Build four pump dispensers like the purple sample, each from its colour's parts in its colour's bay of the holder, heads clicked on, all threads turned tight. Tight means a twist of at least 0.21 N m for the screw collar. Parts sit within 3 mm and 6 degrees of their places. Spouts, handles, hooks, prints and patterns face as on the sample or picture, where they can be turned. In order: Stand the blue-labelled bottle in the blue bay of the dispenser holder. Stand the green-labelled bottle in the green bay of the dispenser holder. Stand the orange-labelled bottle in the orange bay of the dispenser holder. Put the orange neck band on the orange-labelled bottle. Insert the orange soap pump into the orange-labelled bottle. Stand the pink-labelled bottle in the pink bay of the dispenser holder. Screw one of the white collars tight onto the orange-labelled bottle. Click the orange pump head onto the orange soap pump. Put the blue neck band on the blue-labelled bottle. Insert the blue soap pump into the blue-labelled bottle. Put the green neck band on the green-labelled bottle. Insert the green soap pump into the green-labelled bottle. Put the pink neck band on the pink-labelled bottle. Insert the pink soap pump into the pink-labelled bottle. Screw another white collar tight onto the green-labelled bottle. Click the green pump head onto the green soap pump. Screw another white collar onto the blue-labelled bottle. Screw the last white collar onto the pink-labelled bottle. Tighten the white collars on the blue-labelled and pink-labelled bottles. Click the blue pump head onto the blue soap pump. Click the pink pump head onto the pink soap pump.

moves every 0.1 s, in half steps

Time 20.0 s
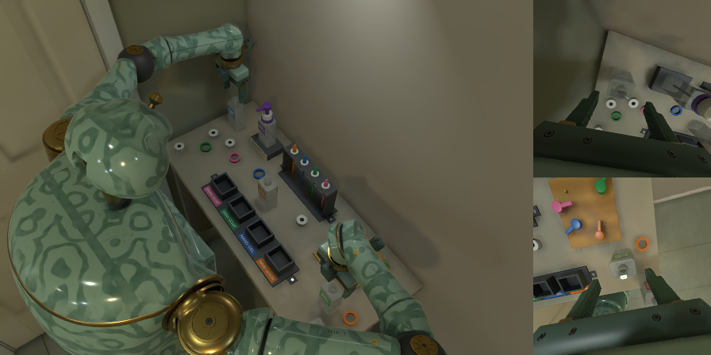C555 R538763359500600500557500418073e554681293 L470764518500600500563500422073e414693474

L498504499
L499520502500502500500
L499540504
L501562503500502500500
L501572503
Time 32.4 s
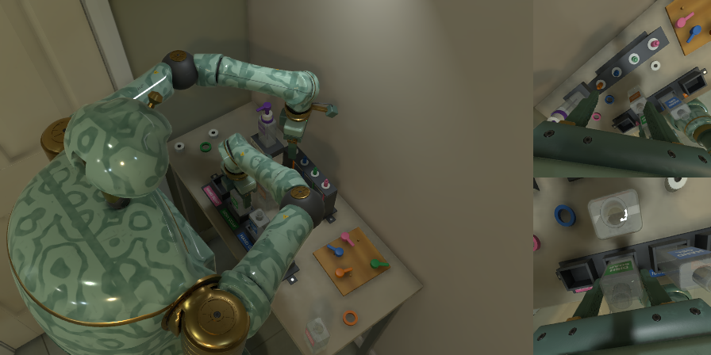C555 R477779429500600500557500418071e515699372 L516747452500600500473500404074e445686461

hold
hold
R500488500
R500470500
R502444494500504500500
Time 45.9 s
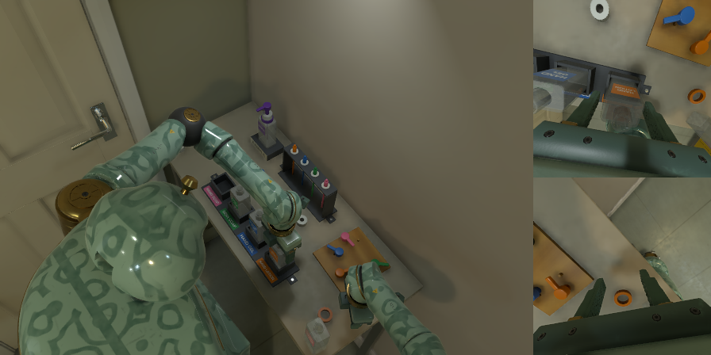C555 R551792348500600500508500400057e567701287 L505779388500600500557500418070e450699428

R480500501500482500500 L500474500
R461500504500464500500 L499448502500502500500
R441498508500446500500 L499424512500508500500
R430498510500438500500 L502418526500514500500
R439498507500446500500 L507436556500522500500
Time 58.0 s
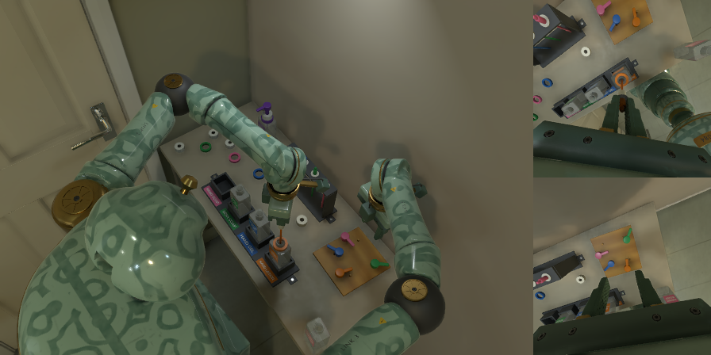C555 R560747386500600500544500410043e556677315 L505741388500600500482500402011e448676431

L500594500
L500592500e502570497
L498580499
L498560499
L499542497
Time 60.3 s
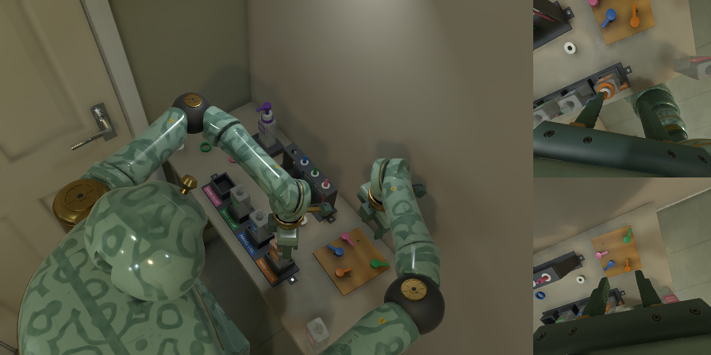C555 R560747386500600500544500410043e556677315 L510755377500600500499500400068e458686425

L540512396500468500500
L540518396500468500500
L540522396498468499500e572514424
L539522398498468499500e562520421
L538522400498468499500
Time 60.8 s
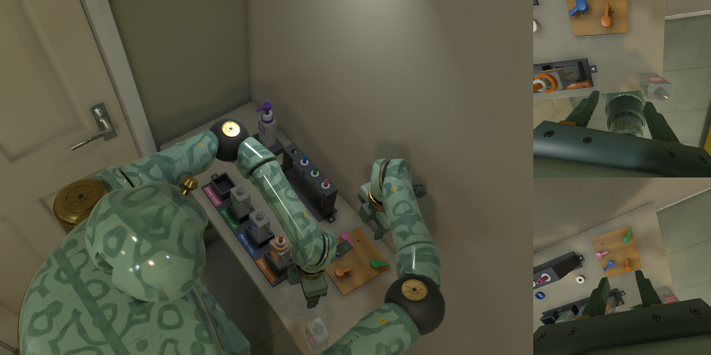C555 R560747386500600500544500410043e556678315 L520759353499600500526500403073e478688406

L537520409498470499500
L527516429498476499500
L519510452499484497500
L509504477
hold
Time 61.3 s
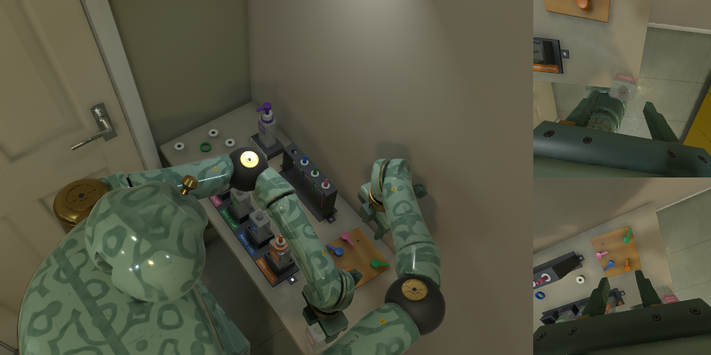C555 R560747386500600500544500410043e556677315 L527763334500600500546500411073e486690390

hold
L500500500
L500504500
L499520497
L499542497
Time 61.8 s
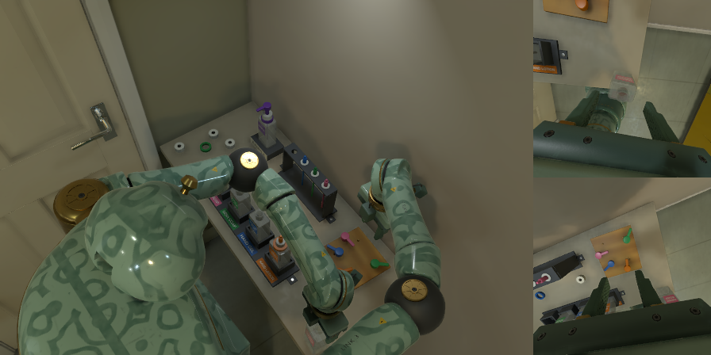C555 R560747386500600500544500410043e556677315 L528765334500600500546500411073e486691390

L499562497
L500572500
L498562499
L497542501
L498520499
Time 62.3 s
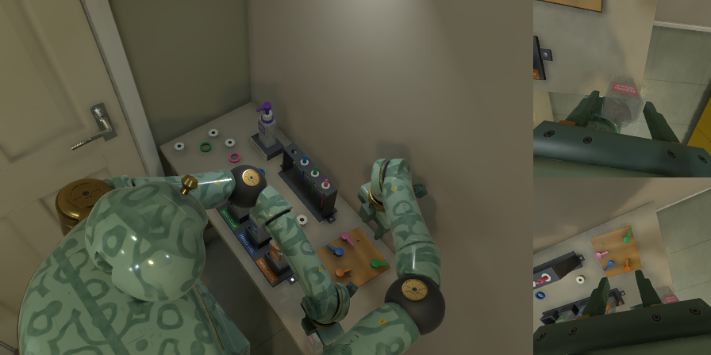C555 R560747386500600500544500410043e556677315 L527781334500600500545500411073e485701387

hold
L500500500
L500498500500498500477
hold
L500498500500500500500
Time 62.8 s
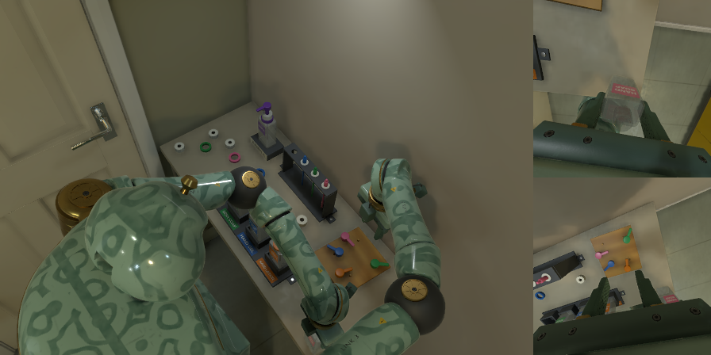C555 R560747386500600500544500410043e556677315 L527781334500600500546500411054e485702387

hold
hold
hold
L496476502
L493450510
L483428532500498500500
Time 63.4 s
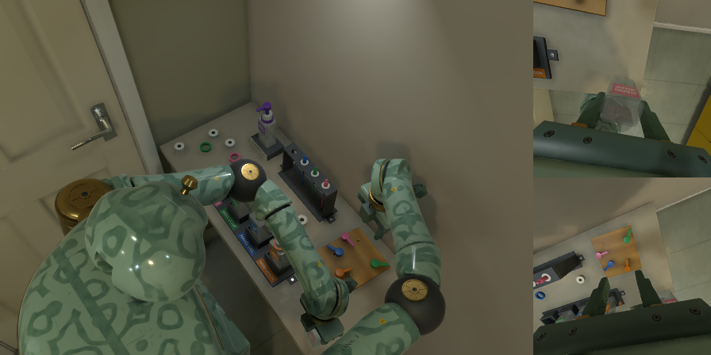C555 R560747386500600500544500410043e556677315 L527774335501600500546500411054e485698389

L470420550
L460420568501498503500
L458426575501498503500
L456430577
L455428579502496501500e442450574
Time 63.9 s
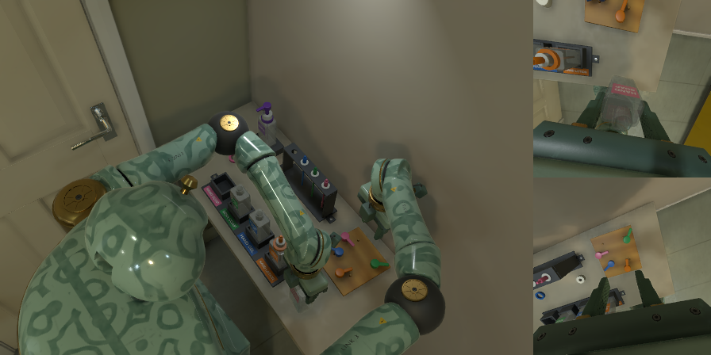C555 R560747386500600500544500410043e556677315 L516754354501600500548499412054e476682408

L454430577
L455430579501498503500
L455430579501498503500
L453436582
L450454587500496500500
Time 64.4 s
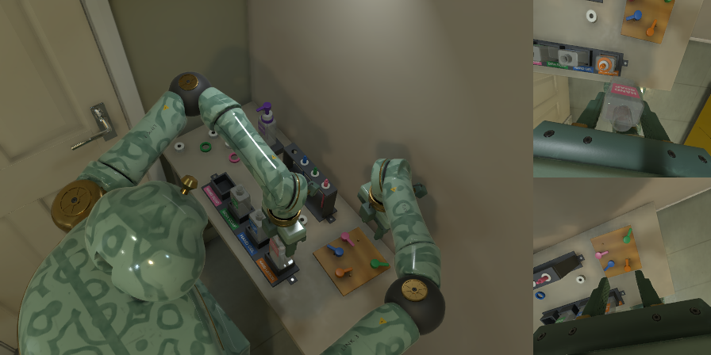C555 R560747386500600500544500410043e556677315 L506738373500600500550500413054e457670425

L447470594
L444488598501498503500
L445498601501498503500e401520538
L445508601e401526531
L443514599502496501500
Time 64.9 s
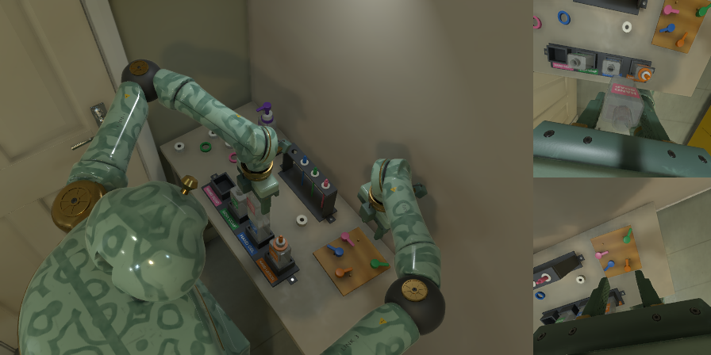C555 R560747386500600500544500410043e556678315 L490735401500600499552499414054e430671436

L443516599
L443516599
L444516598500498500500
L447518597500496500500
L447520597502496501500
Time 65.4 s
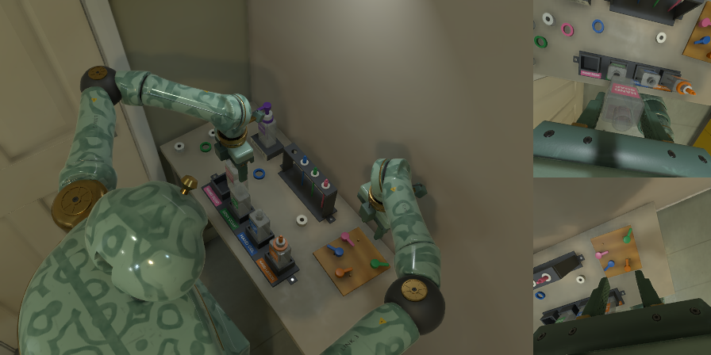C555 R560747386500600500544500410043e556677315 L476740427501600499554499416054e406677438

L447524594
L451544585502498501500
L460566572500496500500
L471582556
L478588543503498499500
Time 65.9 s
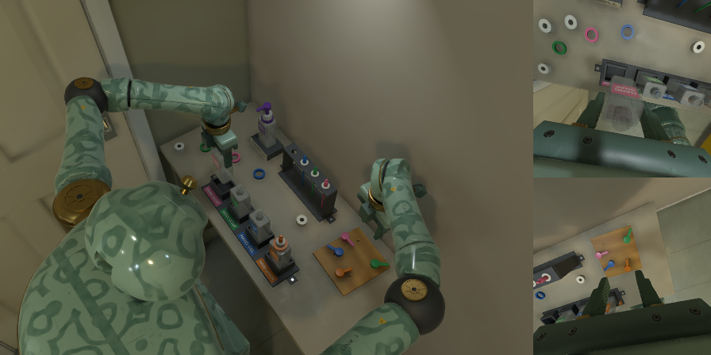C555 R560747386500600500544500410043e556677315 L464756447500600499556499417054e395684436

L485572529503498499500
L490548518
L495524507
hold
hold
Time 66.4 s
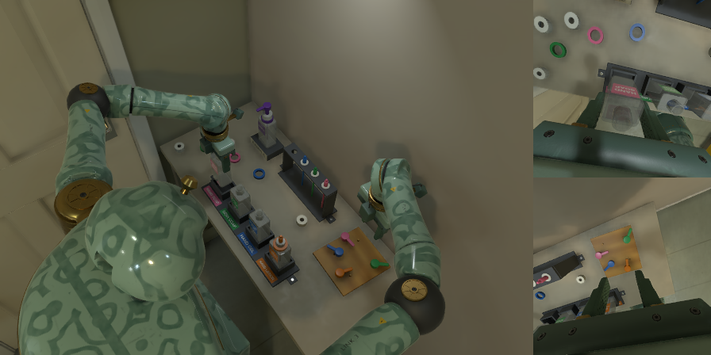C555 R560747386500600500544500410043e556677315 L462765450500600500557500418054e395688436

L500498500
L500500500
L501510498
L503522499
L503526499
L500528500
